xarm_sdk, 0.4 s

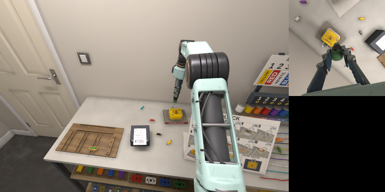R 675 25 271, 1 1 -100, -89 46 0, 31. Base. Camera 5 146 772, 77 10 -63, 13 -99 0
arm.set_servo_cartesian([674.8, 25.4, 271.2, -179.9, 0.5, -117.1])
arm.set_gripper_position(189)
base.move(0.0, 0.0, 0.0)

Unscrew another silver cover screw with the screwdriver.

arm.set_servo_cartesian([675.0, 24.5, 272.0, -179.9, 0.5, -122.8])
arm.set_gripper_position(2)
base.move(0.0, 0.1, 0.0)
